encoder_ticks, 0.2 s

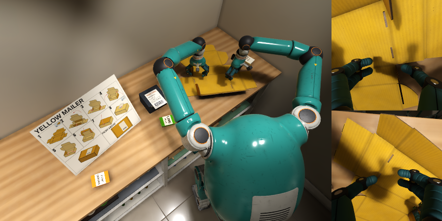R joints 128 62 -82 101 104 -89 -57, 517 -123 76, 0 0 -100, -55 83 0, 41, tips 0 -28 134, 12 30 136, -12 30 136. L joints 138 50 -105 80 -62 71 124, 590 75 43, 0 -10 -100, 31 95 -9, 59, tips 0 39 138, 12 -37 139, -12 -38 139. Torso joints 325. Base. Camera -214 411 976, 52 -9 -85, -17 -98 0
3506,2756,1118,3200,3232,1037,1404,41,0,-28,134,12,30,136,-12,30,136,3620,2615,851,2963,1344,2858,3461,59,0,39,138,12,-37,139,-12,-38,139,325,0,0,2048

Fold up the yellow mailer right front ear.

3503,2840,1134,3282,3253,1024,1194,49,0,-33,130,12,32,130,-12,32,130,3645,2576,834,2986,1330,2877,3520,69,0,45,145,12,-41,146,-12,-42,146,326,0,0,2048
